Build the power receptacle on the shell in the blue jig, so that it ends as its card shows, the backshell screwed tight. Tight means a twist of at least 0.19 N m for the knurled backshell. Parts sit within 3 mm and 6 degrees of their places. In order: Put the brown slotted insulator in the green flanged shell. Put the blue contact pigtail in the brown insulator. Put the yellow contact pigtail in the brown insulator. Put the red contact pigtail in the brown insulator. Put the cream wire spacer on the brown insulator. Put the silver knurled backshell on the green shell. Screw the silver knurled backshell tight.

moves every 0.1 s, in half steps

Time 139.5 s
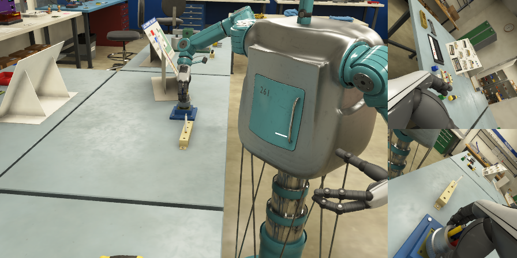C525 R495637637499600500493499400049t515515625i524579626m507579625e553556647 L574596409417495556554462575096t515512623i521394624m504394625e660621459

R499500499501386499500
R499500499501388499500
R499500499501388499500
R499500499501386499500
R499500499501386499500
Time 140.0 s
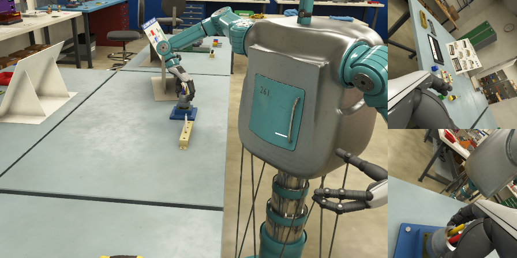C525 R495637637500600499581500441049t515515625i524579626m507579625e534556645 L574596409417495556553462575096t515512623i521394624m504394625e660621459

R501500499501386499500
R501500499501396499500
R499500499500434500500
R499500499500474500500
hold
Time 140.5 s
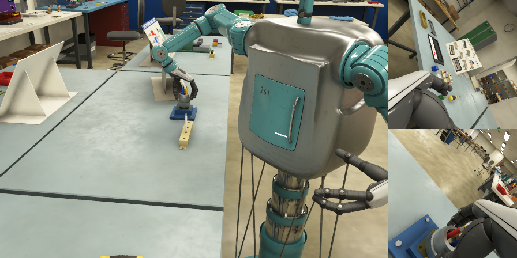C525 R495637637500600500600500508049t515515625i524579626m507579625e529554644 L574596409417495556553462575096t515512623i521394624m504394625e660621459

hold
hold
R500500500500502500500t500505500i500494500m500495500
hold
R500500500500502500500t500505500i500494500m500495500
R500500500500506500500t500501500i500498500m500499500
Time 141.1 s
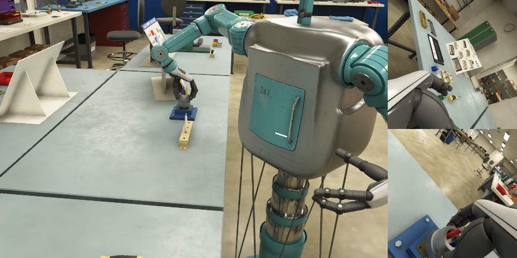C525 R495637637500600500600500507043t515517625i524575626m507575626e529554644 L574596409417495556553462576096t515512623i521394624m504394625e660621459

R500500500500526500500t501508499i500495499m500497499
R500502500500548500500t501515497i499492498m499493498
R500502500500576500500t502520496i499490498m499491497
R500500500500598500500e527512507
R500500500500610500500t502514498i499492499m500493499
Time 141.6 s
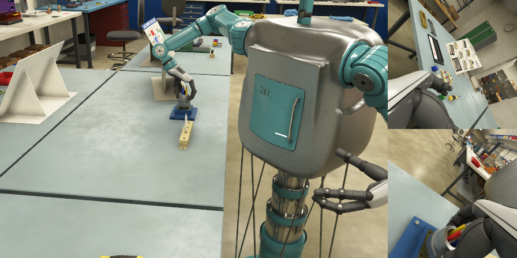C525 R495637637500600500590500457040t515519624i524573625m506574625e531555645 L574596409417495556553462575096t515512623i521394624m504394625e660621459

R500500500500612500500
R500500500500612500500t502516497i499491498m500492498
R500502500500612500500t502518496
R501502501500612500500t502520496i499490498m500491497
R501502501500612503500
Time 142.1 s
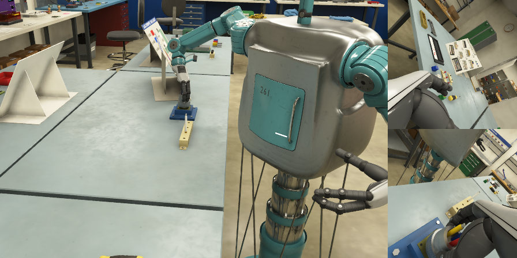C525 R495637637501600500511500401040t514519624i524573625m507574625e547556647 L575596409417495556553462576096t515512623i521394624m504394625e660621459

R501502501501612501500
R501502501500612500500t503519496
R500502503500610500500e575462481
R501502501501610501500
R501502501501612501500e521422479
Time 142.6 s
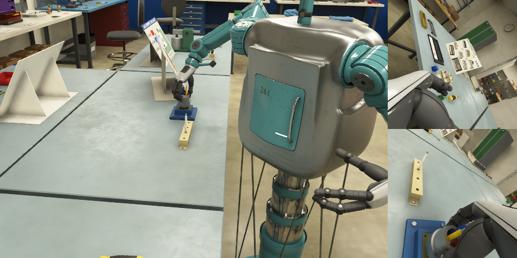C525 R495637637501600500422500438040t515519624i525573625m507574625e568548643 L575596409417495556553462576096t515512623i521394624m504394625e660621459

R501502501501604501500
R501502501500566500500
hold
R500502500500504500500
hold
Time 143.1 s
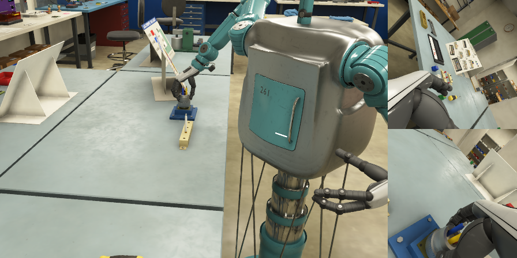C525 R495637637500600499401500484040t515519624i525573626m507574625e565535641 L575596409417495556553462575096t515512623i521394624m504394625e660621459

hold
hold
R501502501500498500500t501510498i499495499m500495499
R501502501500494500500t499500500i500499500m500499500
R500502500500476500500t500499500i500501500m500501500
